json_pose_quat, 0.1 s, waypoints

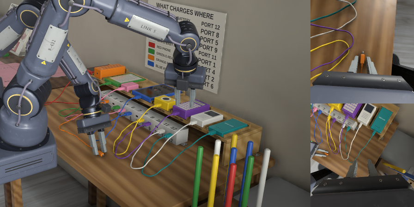R 443 -446 263, 28 20 -94, 57 -82 0, 30. L 329 -163 15, 0 -37 -93, -100 -1 0, 24. Base. Camera -403 -1260 696, 62 70 -35, 76 -65 5
{"right": {"position": [0.443, -0.446, 0.263], "rotation": [0.053, -0.940, -0.291, -0.167], "gripper": 0.030}, "left": {"position": [0.329, -0.163, 0.015], "rotation": [0.136, 0.697, -0.692, 0.134], "gripper": 0.024}, "base": [0.000, 0.000, 0.000]}

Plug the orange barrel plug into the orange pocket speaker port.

{"right": {"rotation": [0.050, -0.942, -0.286, -0.167]}, "left": {"position": [0.330, -0.163, 0.016], "rotation": [0.136, 0.698, -0.690, 0.135], "gripper": 0.000}}
